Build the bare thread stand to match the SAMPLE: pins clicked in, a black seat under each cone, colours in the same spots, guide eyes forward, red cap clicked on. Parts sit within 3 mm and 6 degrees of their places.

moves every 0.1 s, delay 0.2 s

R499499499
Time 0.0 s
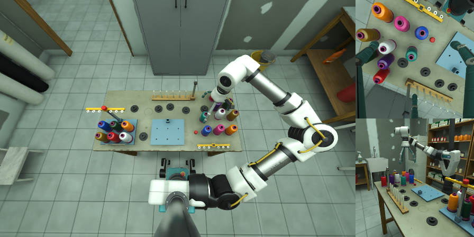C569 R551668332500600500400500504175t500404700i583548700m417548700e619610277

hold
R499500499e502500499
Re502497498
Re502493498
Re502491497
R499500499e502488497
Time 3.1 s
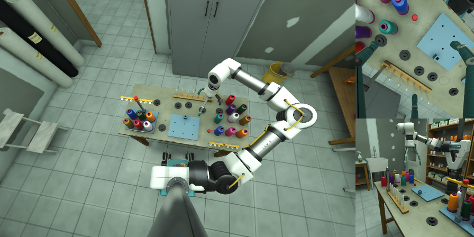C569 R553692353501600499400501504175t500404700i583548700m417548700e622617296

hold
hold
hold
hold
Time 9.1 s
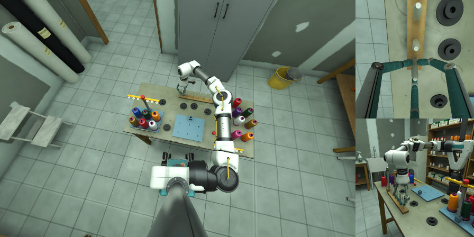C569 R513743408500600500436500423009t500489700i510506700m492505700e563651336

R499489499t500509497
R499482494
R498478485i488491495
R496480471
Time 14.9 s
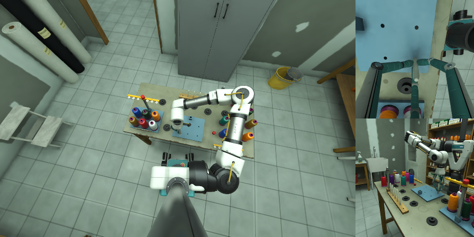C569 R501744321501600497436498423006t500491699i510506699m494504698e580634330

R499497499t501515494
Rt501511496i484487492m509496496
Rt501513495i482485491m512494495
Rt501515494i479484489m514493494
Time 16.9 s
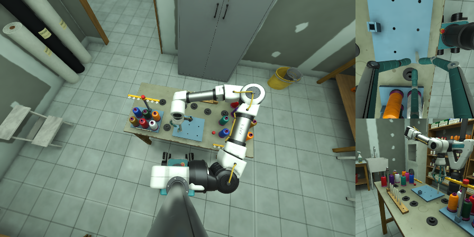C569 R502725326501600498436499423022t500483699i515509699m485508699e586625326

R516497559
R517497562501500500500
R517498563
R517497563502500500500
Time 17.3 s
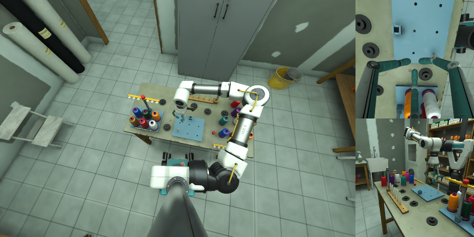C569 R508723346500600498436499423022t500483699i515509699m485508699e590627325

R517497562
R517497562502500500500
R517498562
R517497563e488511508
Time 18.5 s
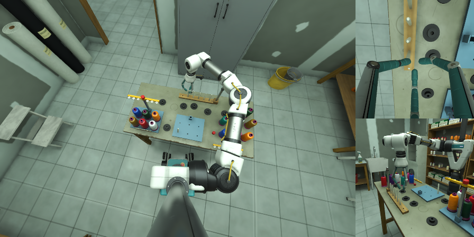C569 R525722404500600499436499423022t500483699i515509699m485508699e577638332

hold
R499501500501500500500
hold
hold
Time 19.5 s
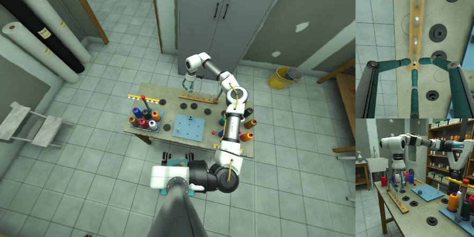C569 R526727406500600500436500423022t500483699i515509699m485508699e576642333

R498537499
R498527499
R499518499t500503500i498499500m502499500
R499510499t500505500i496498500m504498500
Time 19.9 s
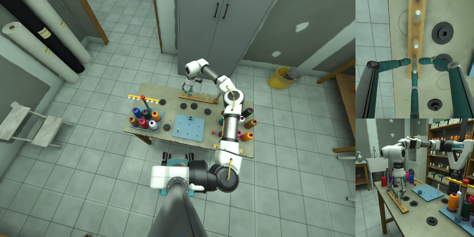C569 R525740406500600500436500423022t500483699i515509699m485508699e574649333

Ri496498500
Rt500505500i496498500m504498500
Rt500505500i496498500m504498500
Rt500505500i496498500m504498500
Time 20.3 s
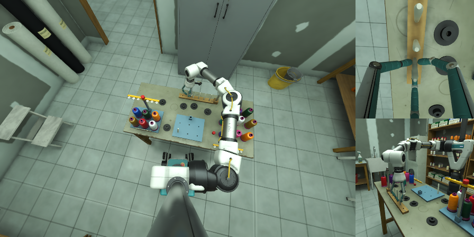C569 R525744406500600500436500423013t500488699i512507699m489507699e574650334

Rt500499500i500499500m500499500
Rt500504498i494496497m505496498
Rt500509496i488493494m511493495
R499495499t500514495i484491493m516492493
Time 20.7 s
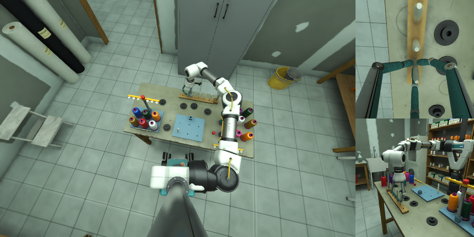C569 R525744406500600500436500423010t500490700i510506700m490505700e574650334

R499488499
R499477495t500512496
R499467488t500511496
R498466475i485490494
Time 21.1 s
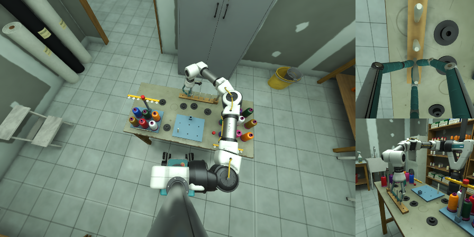C569 R525742406500600500436500423007t500492699i509506699m491505699e575648333

R497473458
R497483443e535477485
R496490433e536479483
R496494429
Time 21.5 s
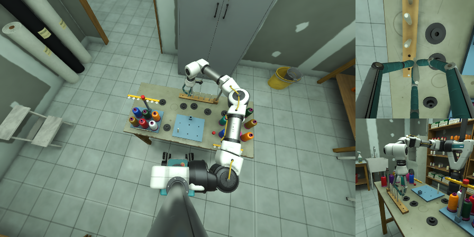C569 R525733397500600501436500423007t500492699i509506699m491505699e584640329

R495496428
R495497428m516493493
R496496428
R496496428e521489485
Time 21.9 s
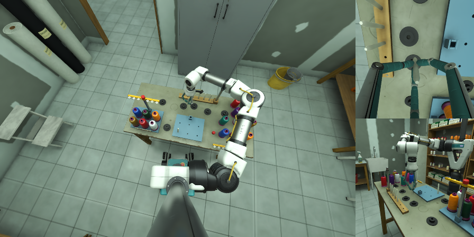C569 R523732371500600501436501423007t500492699i509506699m491505699e595635324

R495496428e518488486
R495496428
R495496428
R496497430
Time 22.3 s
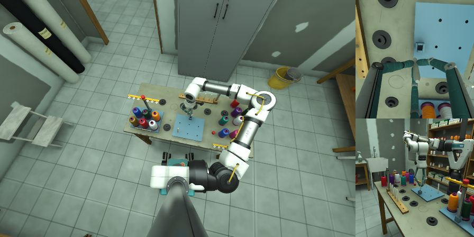C569 R521730347500600501436501423007t500492699i510506699m492505699e601630319

R496499434
R496505443m515494494e502497498
R496513456
R497517471
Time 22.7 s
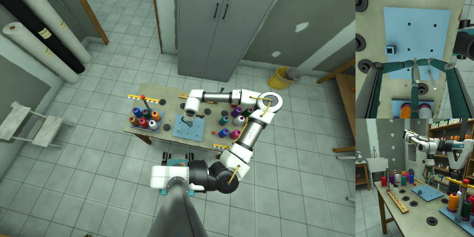C569 R520730324500600501436500423007t500492699i510506699m492505699e603628317

R498517484
R499512493
Rt500510496i483491493
hold
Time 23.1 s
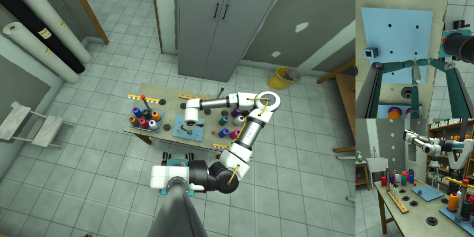C569 R520735317500600500436500423007t500492699i510505699m492505699e602630319

hold
hold
R501505500498500500500
R503510501496500501500
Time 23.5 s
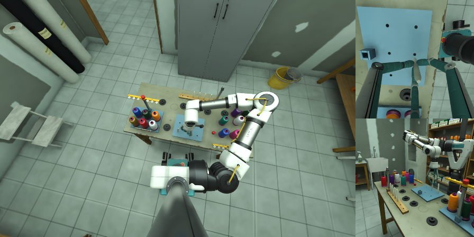C569 R520737317500600500436500423007t500492698i510506699m492505699e601630319

R504515502495500501500
R503516501496500501500
R501513501
R499510499
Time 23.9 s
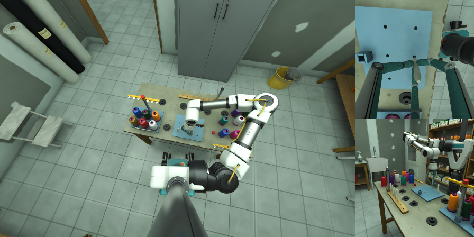C569 R521741317499600495436495423007t500492698i510506699m492505699e603634319

R499506499
hold
hold
hold
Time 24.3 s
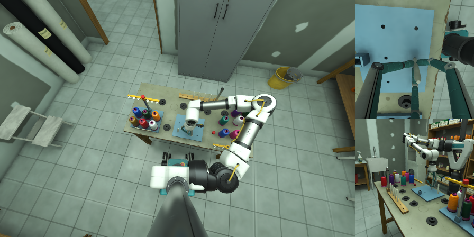C569 R521744317498600494436495423007t500492698i510506699m492506699e603636320

R499504499t500511496i480489491m518492492
R499508499t500513496i478488490m520490492
R499510499m520490491
R500510499i478489490
R500509499
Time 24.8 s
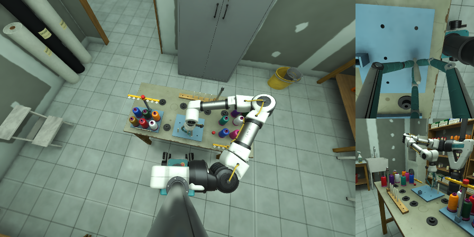C569 R521745318498600494436495423006t500493698i509506699m492505698e603637320

hold
hold
R500501499
R500497499
R499496499
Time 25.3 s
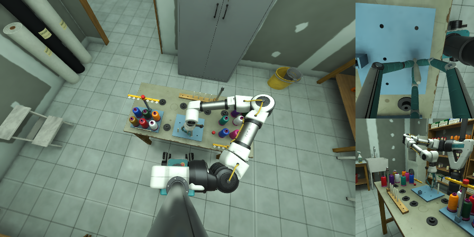C569 R521746318498600495436495423006t500493698i510506699m492505698e603638320

R499497499
hold
hold
R499497499
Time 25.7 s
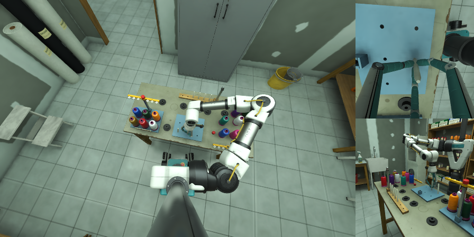C569 R521745317499600495436495423006t500493699i510506699m492505699e603638320

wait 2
R499499499t500507497i488494495m511496496e502497499
R499500499t500500499i499500500m501500500
Rt500499500i501500500m499500500
R499498499t500498500i501501500m499500500
R499492499t500498500i501501499m498501499
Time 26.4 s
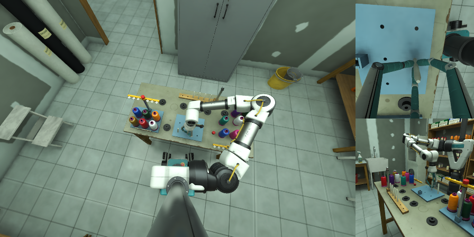C569 R521745317499600495436495423009t500491699i511507699m491506699e603637320

R499484499t500497500i502501500
R499472499t500494500i504502500m495503500
R499462499t500494501m496502501
R499457499i502501500
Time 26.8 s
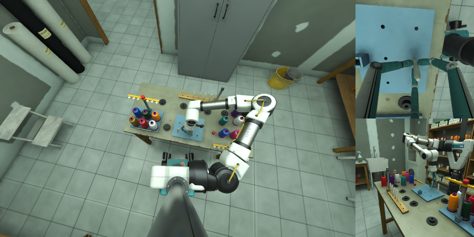C569 R521742317498600495436495423014t500488699i513508699m489507698e604634319

R499458501
R501466510e510483488
R503475521
R505484537501500500500
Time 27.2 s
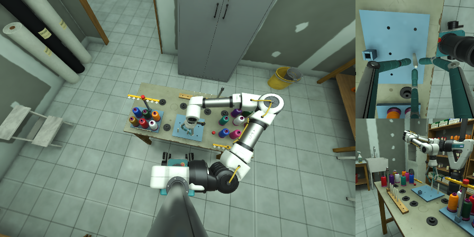C569 R521729318498600495436495423022t500483700i515509699m485509699e606628315

R507491549502500499500
R509495559
R510497563502500499500
R511498564502500499500e496505505
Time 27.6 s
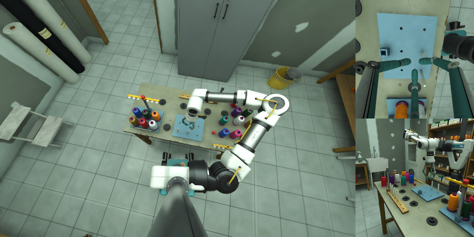C569 R523723331499600496436496423022t500483700i515509699m485509699e607627314

R511498564503500499500
R511497563
R510497563
R510497564502500500500
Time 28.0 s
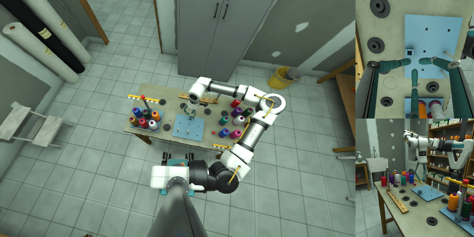C569 R528723353500600497436498423022t500483700i515509699m485509699e604629317

R510497564
R511497563
R511497563502500500500e476509516
R510498559
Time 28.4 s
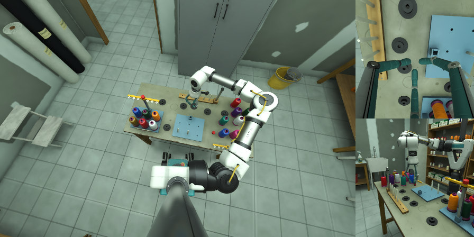C569 R532722375500600498436498423022t500483700i515509699m485509699e598632322

R509498554
R507500545502500499500
R505503535
R503506523
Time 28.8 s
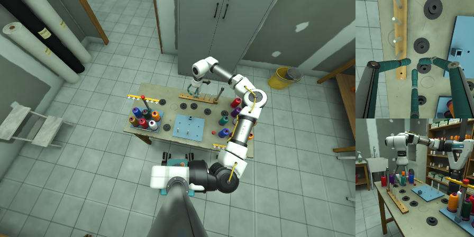C569 R536722397499600499436499423022t500483700i515509699m485509699e589635327

R502506513
R500504505
hold
R499500499
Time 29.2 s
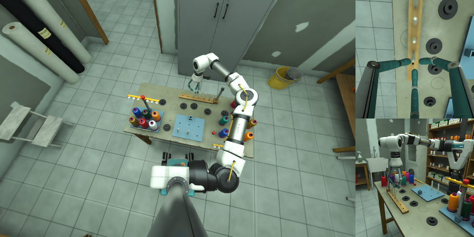C569 R537724403500600499436499423022t500483700i515509699m485509699e585638329

hold
hold
hold
R499505499
R499514499
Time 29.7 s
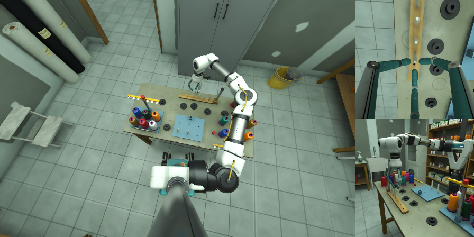C569 R537725403500600500436500423022t500483700i515509699m485509699e585638329

R499528499
R499537499
R499540498
R499536498
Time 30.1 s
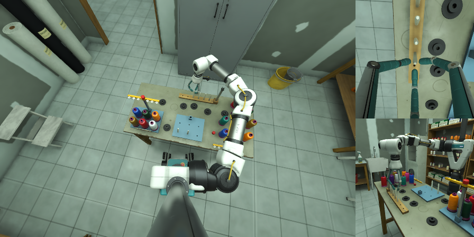C569 R537731404500600500436500423022t500483700i515509699m485509699e585642330

R499527498
R499518499t500503500i498499500m502499500
R499509499t500505500i496498500m504498500
R499505499t500505500
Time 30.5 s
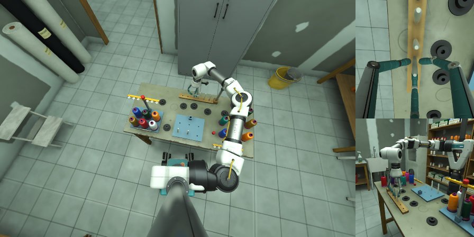C569 R537743403500600500436500423022t500483700i515509699m485509699e584648330

Rt500505500i496498500m504498500
Rt500505500i496498500m504498500
Rt500505500i496497500m504498500
Rt500501500i499499500m501499500
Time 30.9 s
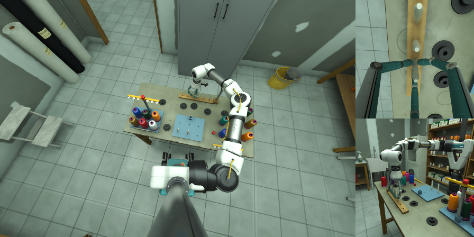C569 R537745403500600500436500423011t500490700i511507699m490506699e584649330

Rt500505497i493496497m506496497
Rt500510495i487492494m512493494
R499495499t500513495i484491493m515491493
R499488499
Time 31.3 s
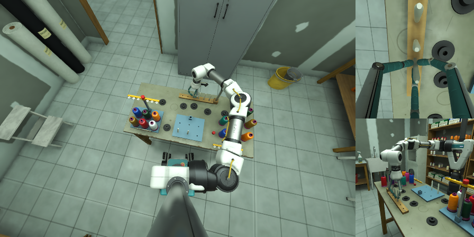C569 R537745403500600500436500423008t500491699i510506699m491505699e584649330

R499481493t500511496
R499478484i485490493
R500480469m515493494
R501486454e531481484
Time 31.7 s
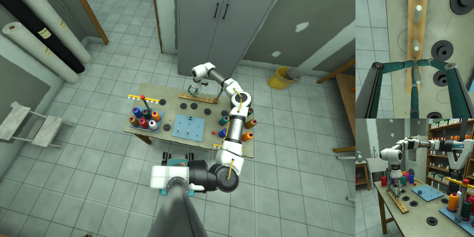C569 R537741402500600500436500423007t500492699i509506699m491505699e586646329

R502491441
R501494434
R501495431
R501496430
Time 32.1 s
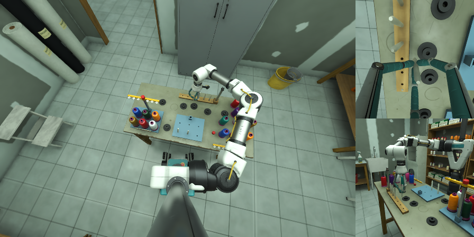C569 R538737387500600501436501423007t500492699i509506699m491505699e598639323

R501496430
R501496430e529491476
R501496430e527490476
R501495431
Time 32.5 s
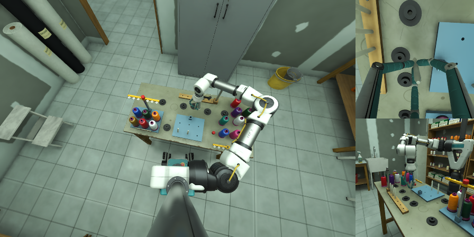C569 R538736361500600501436501423007t500492699i509506699m491505699e609636315

R501496430
R501496431
R501496433
R501496436e518497481
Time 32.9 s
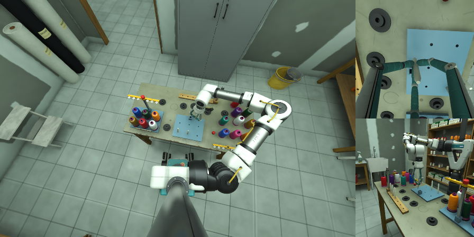C569 R538734338500600501436501423007t500492699i509506699m491505699e617633307

R501498443e515498484
R500501453t500510497i484491493m516494494e510500489
R499504466e508502493
R499506479499500500500
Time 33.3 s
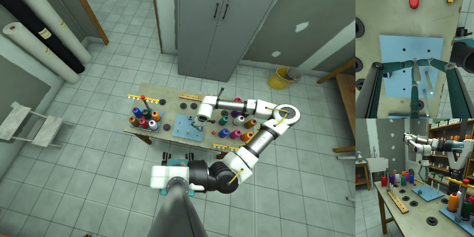C569 R539734320500600501436501423007t500492699i509506699m491505699e621632302

R499506488
hold
hold
hold
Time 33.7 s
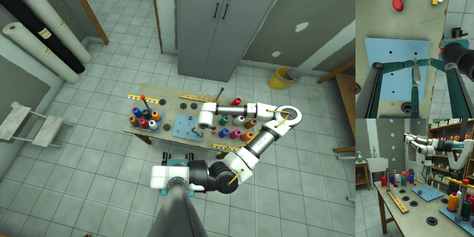C569 R539736313500600500436500423007t500492699i509506699m491505699e621633302

hold
R502504500499500501500
R504510501497500501500
R506515501
R505516501497500501500
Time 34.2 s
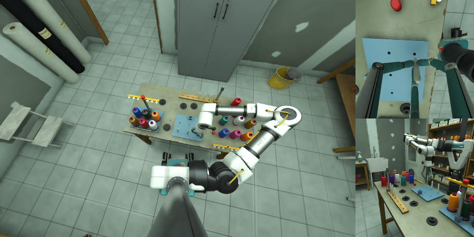C569 R539737313499600499436499423007t500492699i509506699m491505699e622634301

R502514500
R500510500
R499506499
hold
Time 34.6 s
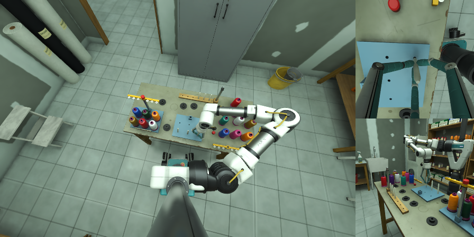C569 R541742313498600496436496423007t500492699i509506699m491505699e623638301

hold
hold
R499504499t500511495i481489491m518492492
R499507499t500513495i479488490m520491491
